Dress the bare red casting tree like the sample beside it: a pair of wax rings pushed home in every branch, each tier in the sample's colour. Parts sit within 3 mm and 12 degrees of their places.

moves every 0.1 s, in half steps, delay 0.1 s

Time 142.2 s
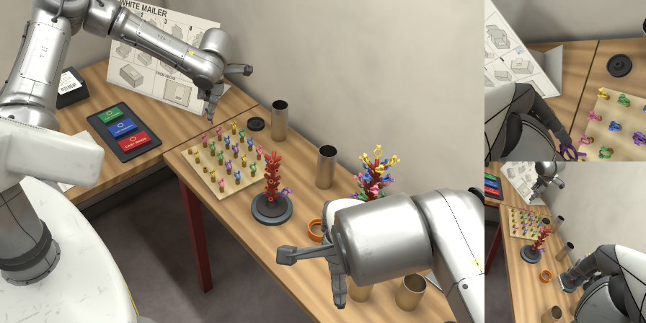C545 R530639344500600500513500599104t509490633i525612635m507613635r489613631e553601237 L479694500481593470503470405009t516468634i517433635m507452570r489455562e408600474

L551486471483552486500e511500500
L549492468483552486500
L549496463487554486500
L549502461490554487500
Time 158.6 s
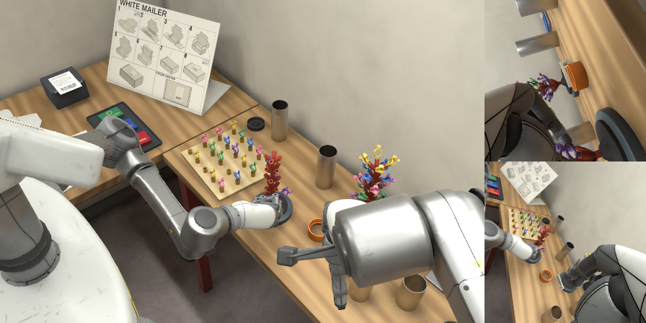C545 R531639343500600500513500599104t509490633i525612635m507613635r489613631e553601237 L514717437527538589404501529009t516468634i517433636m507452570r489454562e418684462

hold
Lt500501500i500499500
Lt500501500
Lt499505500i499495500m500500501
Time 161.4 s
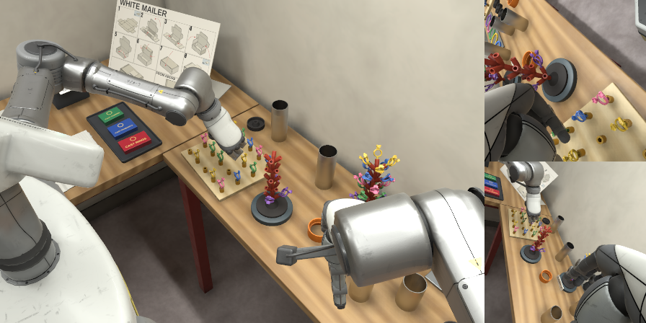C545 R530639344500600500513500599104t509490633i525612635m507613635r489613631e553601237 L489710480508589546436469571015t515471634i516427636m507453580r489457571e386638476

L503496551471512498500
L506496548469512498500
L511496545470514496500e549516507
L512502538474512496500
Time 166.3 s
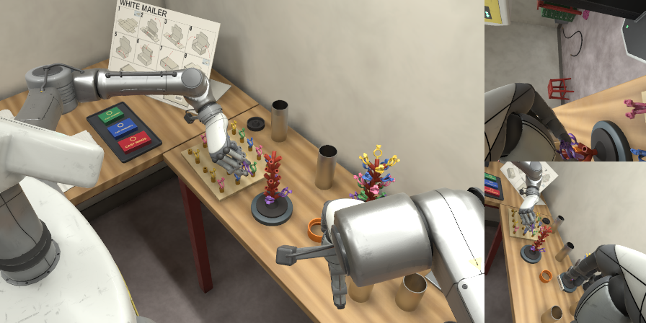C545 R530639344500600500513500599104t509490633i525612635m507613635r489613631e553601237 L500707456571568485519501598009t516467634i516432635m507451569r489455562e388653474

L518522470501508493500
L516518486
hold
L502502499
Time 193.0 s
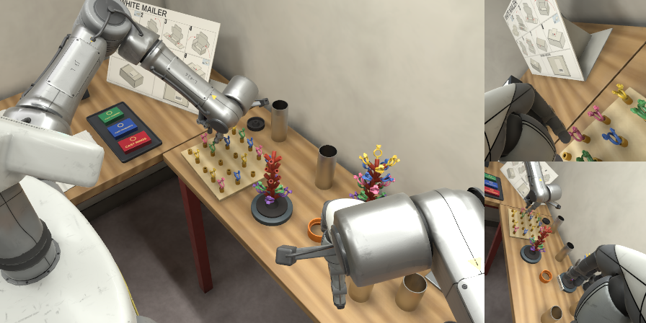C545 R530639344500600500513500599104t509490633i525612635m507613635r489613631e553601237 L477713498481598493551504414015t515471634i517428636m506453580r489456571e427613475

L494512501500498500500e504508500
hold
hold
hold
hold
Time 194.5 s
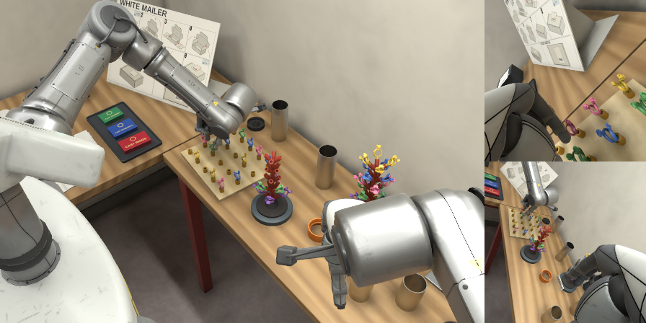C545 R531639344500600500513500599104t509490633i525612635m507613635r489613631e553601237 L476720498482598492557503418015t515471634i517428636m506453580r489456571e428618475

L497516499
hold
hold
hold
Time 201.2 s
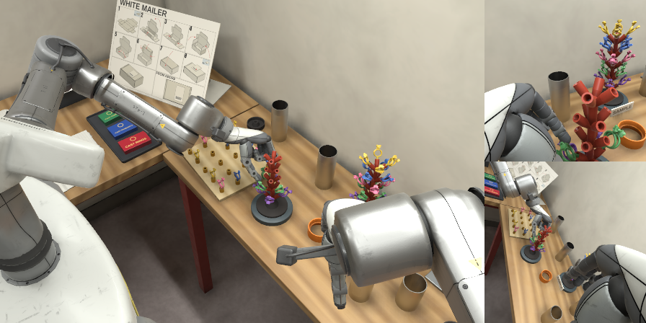C545 R530639344500600500513500599104t509490633i525612635m507613635r489613631e553601237 L513707453529585457413504450016t515473635i516428636m507452570r489454562e393637477

L495492504t500498500m500503505r500501506
L491478510m500503505r500501505
L486464519501496502500m500502504r500501504e494454501
L483454527503490507500
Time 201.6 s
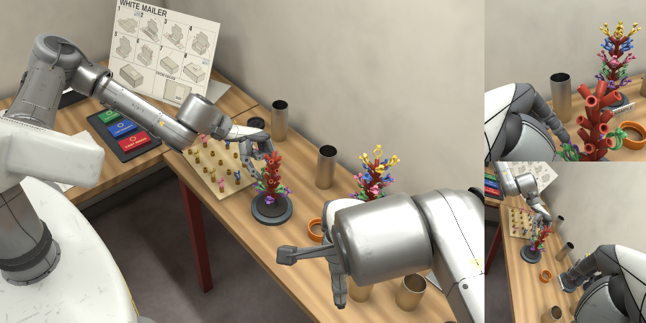C545 R531639344500600500513500599104t509490633i525612635m507613635r489613631e553601237 L512706455529585457413504450014t515471635i516427636m507455574r489456568e393635477

L486460537506480515500i500501499m500499502
L491476543510468524500
L495492553513460529500m500499502
L498506560512456532500m500499502
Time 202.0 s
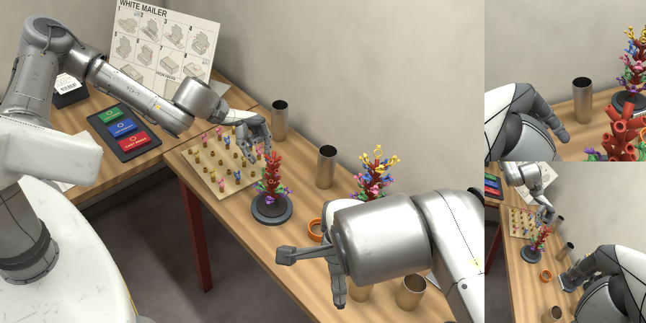C545 R530639344500600500513500599104t509490633i525612635m507613635r489613631e553601237 L509698463526590464422498438014t515471635i516427635m507455577r489457571e393623477

L498514566512454532500
L500520570512454532500m500499502
L501524572512452532500e581494500
L500526574512450532500
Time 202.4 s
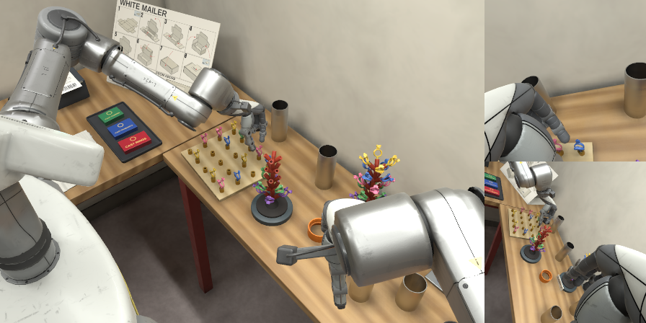C545 R531639344500600500513500599104t509490633i525612635m507613635r489613631e553601237 L508702478514597478448488416014t515471635i516427635m507454579r489457571e403621478

L501528576510450533500m500499501
L500530574510450533500
L496528571511450535500
L492524567511450535500
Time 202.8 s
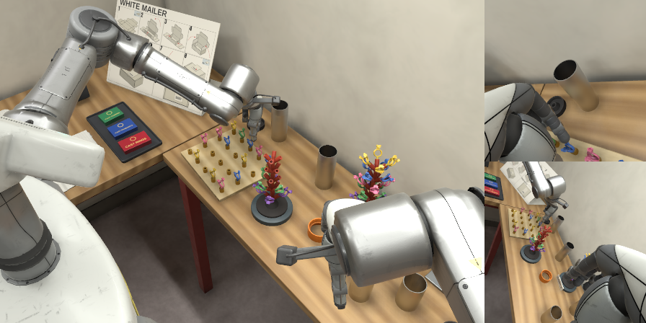C545 R531639344500600500513500599104t509490633i525612635m507613635r489613631e553601237 L508708494497599486485486402015t515471635i516427635m507453580r489457571e421621477

L491518559510454533500e600526474
L488512551507456532500e596528469
L483506540507456532500e590534467
L480502529505460531500e584538463
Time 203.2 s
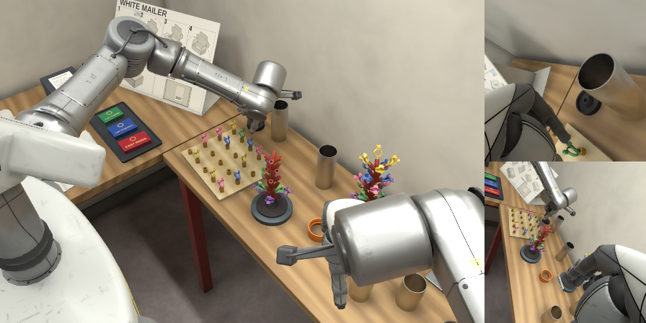C545 R531639344500600500513500599104t509490633i525612635m507613635r489613631e553602237 L505712508478597487522492403015t515471635i516427635m507453580r489457571e440626472

L478500519503466527500e569536463
L476502506503472523500
L482508499503482516500
L488518497501492508500
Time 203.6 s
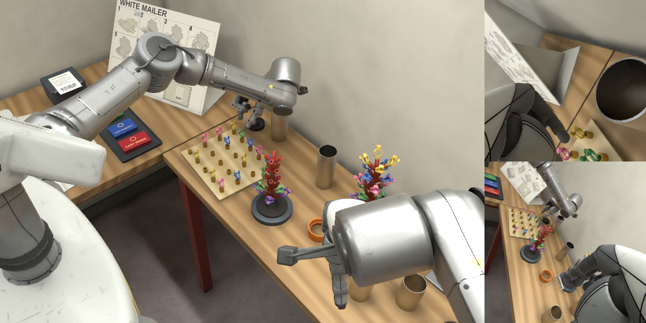C545 R531639344500600500513500599104t509490633i525612635m507613635r489613631e553601237 L500712512464591481547500412015t515471635i516427635m507453580r489457571e453632466

L494518496
L495510498501498502500
hold
L497498499
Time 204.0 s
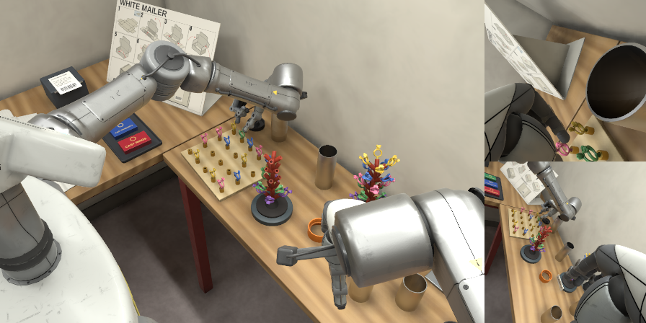C545 R531639344500600500513500599104t509490633i525612635m507613635r489613631e553601237 L499715512461590480551503414015t515471635i516427635m507453580r489457571e455636464

hold
L497510499
L497534499
L497544499500502500500
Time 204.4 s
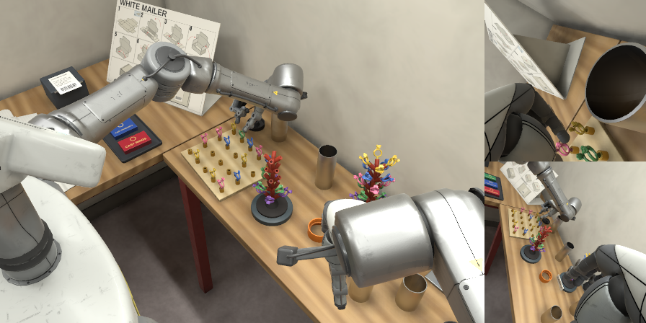C545 R531639344500600500513500599104t509490633i525612635m507613635r489613631e553601237 L499716512461590480551503414015t515471635i516427635m507453580r489457571e456637464

L498538501
L497524499
hold
hold
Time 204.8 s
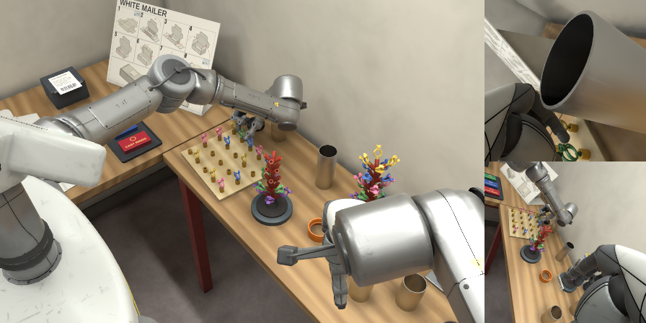C545 R531639344500600500513500599104t509490633i525612635m507613635r489613631e553601237 L499724512460590480551503414015t515471635i516427635m507453580r489457571e458643462

L496498500
hold
Lt501496500i500503500
Lt501494500i500504500
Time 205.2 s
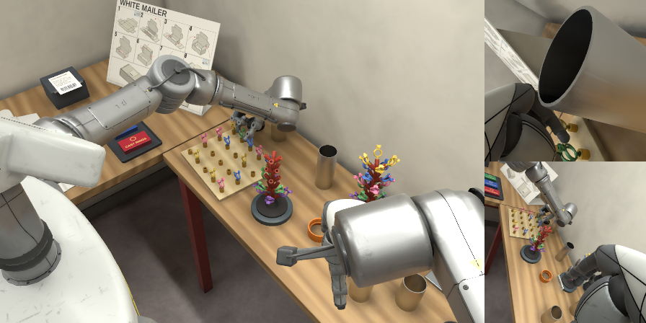C545 R531639344500600500513500599104t509490633i525612635m507613635r489613631e553601237 L499725512461590480551503414015t515471635i516427635m507453580r489457571e458643462

Lt501494500i500504500
Lt501495500i501504500
Lt500498499i500502499
Lt501494498i501506498m500500498r500500498
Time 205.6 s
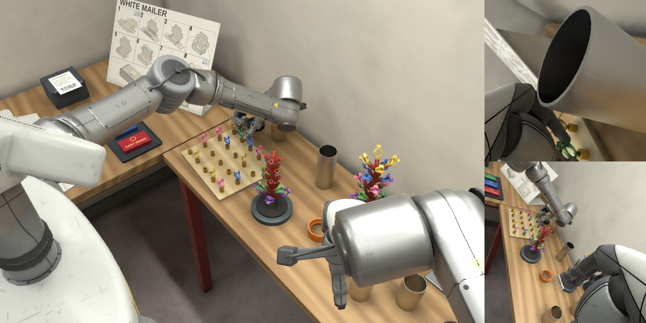C545 R531639344500600500513500599104t509490633i525612635m507613635r489613631e553601237 L499725512461590480551503414008t516466635i516430636m507453580r489457571e458643462

L497490499t501493497i501507498m500500496r500500497
L497474499t501492498r500500497
L497460499498504496500t501493498m500500497r500500497
L499458498495514489500t500494499m500500497r500500497e468452523
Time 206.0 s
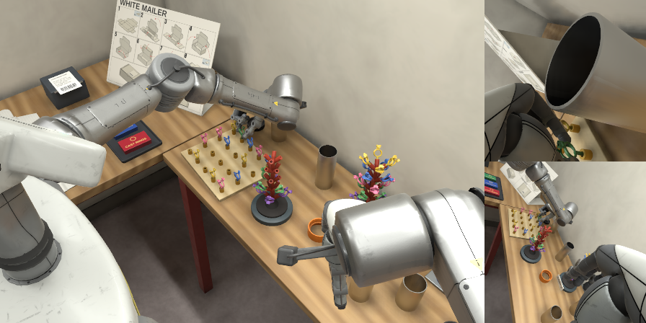C545 R531639344500600500513500599104t509490633i525612635m507613635r489613631e553601237 L499722512460590480550503414007t516465634i517431635m507453577r489457568e457641463

L504460498492528482500m500500497r500500497
L507464497487540475500m500500497r500499497
L512468493482550473500t501493498m500500497
L515468489480554474500
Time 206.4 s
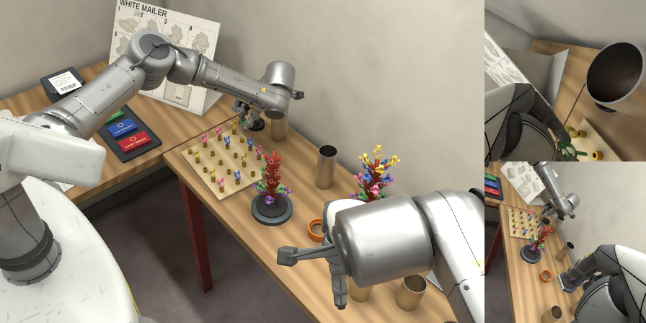C545 R531639344500600500513500599104t509490633i525612635m507613635r489613631e553601237 L500714512468593482533493406008t516466634i517431635m507453573r489456564e446630470

L516470486479556477500t501493498m500499498r500499499
L517472484480558478500e448476516
L516476482479558483500
L519476479481558486500
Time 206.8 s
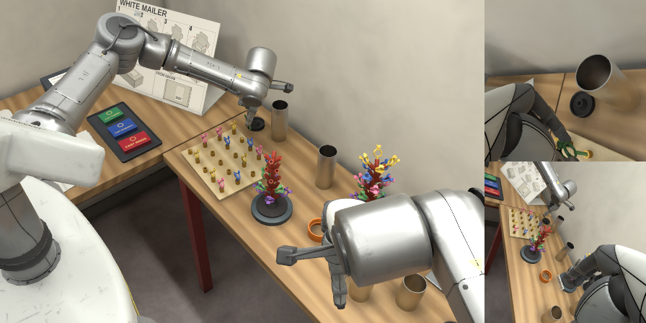C545 R530639344500600500513500599104t509490633i525612635m507613635r489613631e553601237 L504709509475595480490477403008t516465634i517431635m507452570r489455563e431623475

L518478477484556488500
L517478475484556488500
L518480470484556489500
L518482470487554490500e494496501
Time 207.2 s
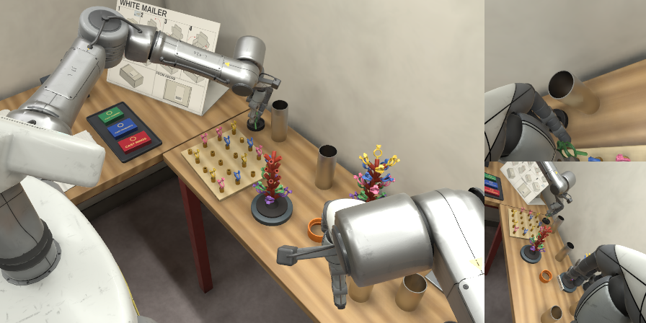C545 R531639344500600500513500599104t509490633i525612635m507613635r489613631e553601237 L509704504475594478449468420008t516465634i517431635m507452570r489455563e424621476

L519482468490554491500e500498500
L518482466490554491500e502498499
L516484462490552491500
L516486462492552491500
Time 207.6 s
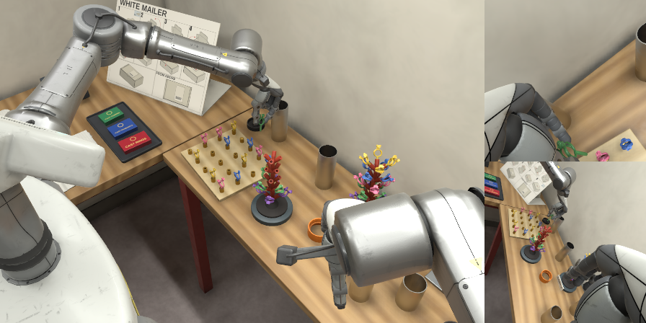C545 R531639344500600500513500599104t509490633i525612635m507613635r489613631e553601237 L513700497472594482420467451008t516465634i517431635m507452570r489455563e422619476

L515488460492552491500
L515488459492552491500
L514488457490550491500
L515490454490552491500
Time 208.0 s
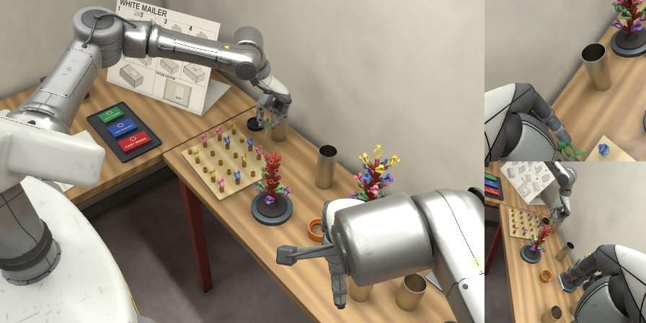C545 R530639344500600500513500599104t509490633i525612635m507613635r489613631e553601237 L517698489472595487405471487008t516465634i517431635m507452570r489455563e422621476

L515490454491552489500
L514490452489552490500e526516495
L512492449489552490500
L515494445486554489500
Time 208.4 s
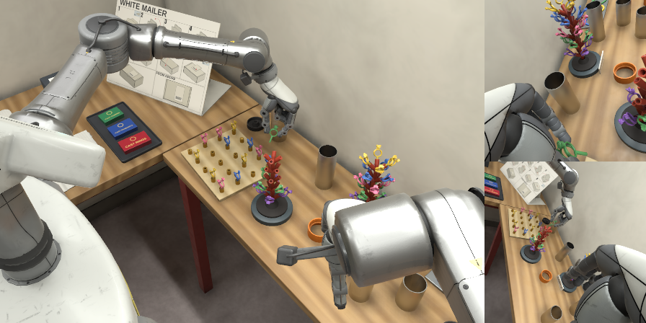C545 R530639344500600500513500599104t509490633i525612635m507613635r489613631e553601237 L520696480475596490406478526008t516465634i517431635m507452570r489455563e425624476

L515498443484554489500
L513500440484554488500
L514502437482554488500
L511506436481552491500e555534480
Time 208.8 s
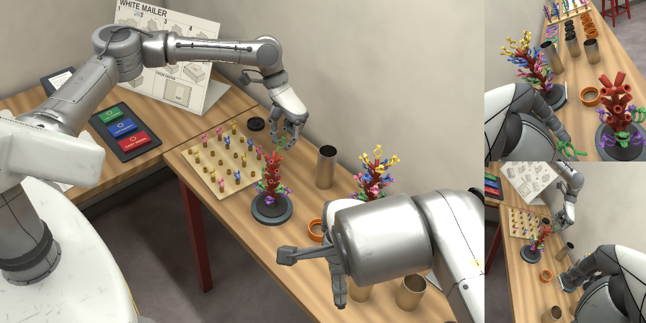C545 R531639344500600500513500599104t509490633i525612635m507613635r489613631e553601237 L524696467480597490423491563008t516465634i517431635m507452570r489455563e432630475

L508512440483544492500e555530480
L504520448484536494500
L498528461489524496500
L495528478495512498500
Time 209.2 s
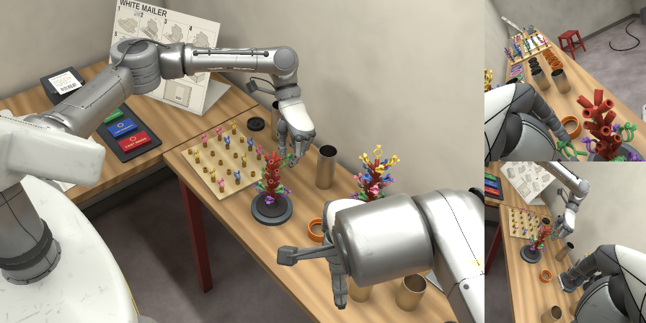C545 R531639344500600500513500599104t509490633i525612635m507613635r489613631e553601237 L526699455482597484448505585008t516465634i517431635m507452570r489455563e441637471

L492520491
hold
hold
hold
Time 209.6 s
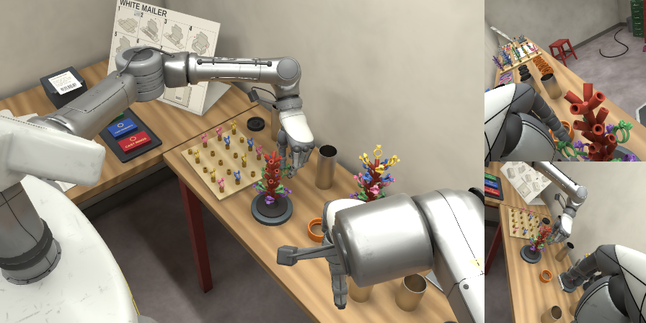C545 R531639344500600500513500599104t509490633i525612635m507613635r489613631e553601237 L526703452482597482453507588008t516465634i517431635m507452570r489455563e442641471

hold
L496502500499494498500
L494506501497488499500
L494506501497490499500
